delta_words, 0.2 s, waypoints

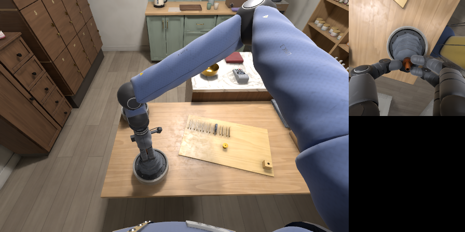R -135 710 368, 0 100 0, 31 0 -95, 18, tips 0 -23 159, 15 18 160, -15 19 160. Base. Head 0 50. Camera 1726, 0 77 64, 100 0 0

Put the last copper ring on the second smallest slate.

R up 24 tipaway 0 open 24t500486502i500517500m500516500 B500500500 E501500
